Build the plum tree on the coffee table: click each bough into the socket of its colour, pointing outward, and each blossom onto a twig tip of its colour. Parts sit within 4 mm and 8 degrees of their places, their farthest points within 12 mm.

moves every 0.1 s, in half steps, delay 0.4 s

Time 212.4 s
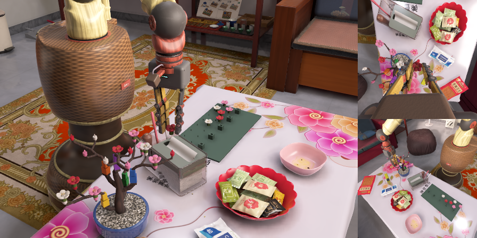C530 R491622463500600501591500459027e447507545

hold
hold
R500500506
hold
hold
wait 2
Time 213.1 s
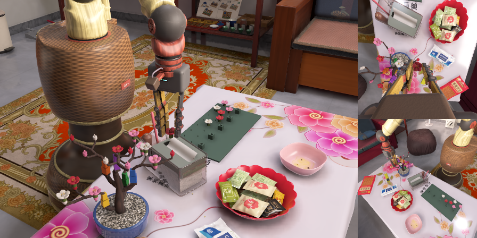C530 R491623462500600500591500459027e448508545

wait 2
R501512501
R503526500
R501540501
R500544500
R499538501
R499526501
R499522504
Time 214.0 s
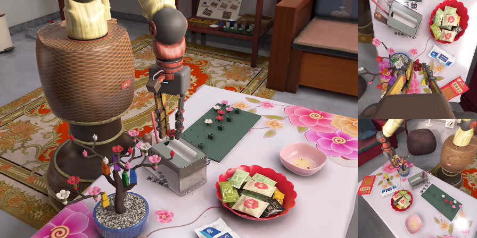C530 R492626462500600500591500459027e448509544

R499524504
R497522506
R496522507
R496524507500500500504
hold
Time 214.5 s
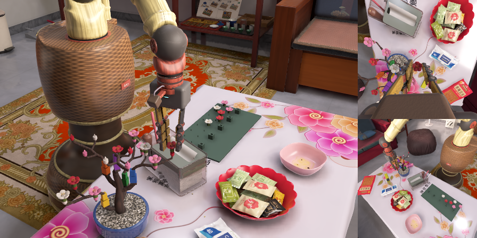C530 R492635462500600500591500459027e449514542

R494518506
R496510504501502501504
R497502503
R499496504
R499494504500500500500
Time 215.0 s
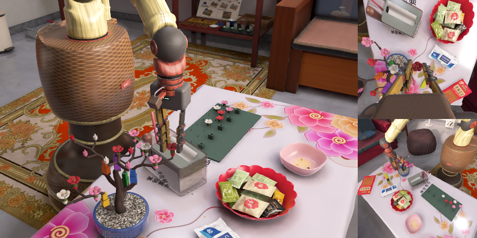C530 R492635462500600499591499459029e450515541

hold
hold
hold
hold
hold
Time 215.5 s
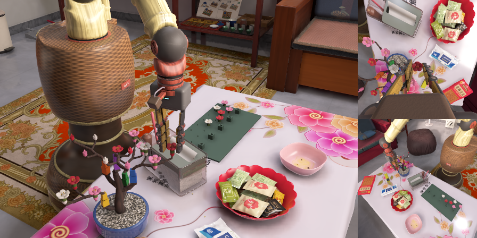C530 R492635462500600500591500459029e449514542

R500496503501500499510
R501496501501500499509
hold
hold
hold
hold
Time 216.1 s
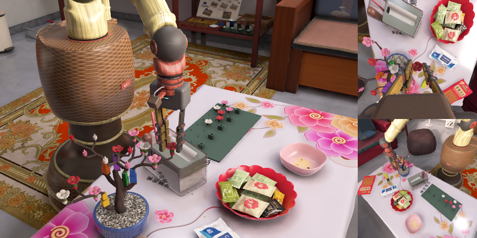C530 R492635462500600500591500459029e449514542

hold
R497502503
R497494503
R499482501
R504476513500502500500
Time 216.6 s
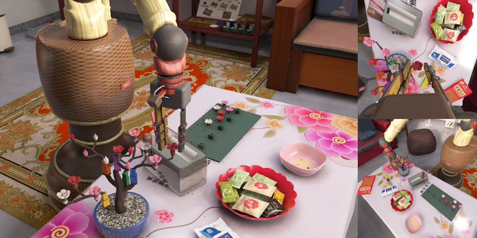C530 R492634462500600500591500459038e449514542

R510482532500506500500
R519494558499512501500
R528502580499516501500
R535510596500518500500
R538512601500520500500
